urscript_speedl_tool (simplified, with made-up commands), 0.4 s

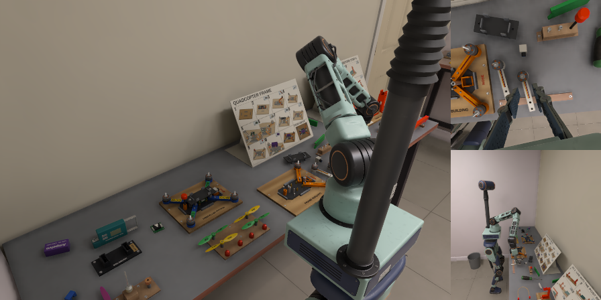R 469 780 1146, -13 98 11, 67 1 74, 34. Base. Camera 833, -1 53 85, 100 1 0

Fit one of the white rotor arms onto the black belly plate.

speedl(in_tool([-0.009, 0.001, 0.057, 0.00, 0.00, 0.00]), a=5)
rq_move(192)
set_base([0.000, 0.000, 0.000])
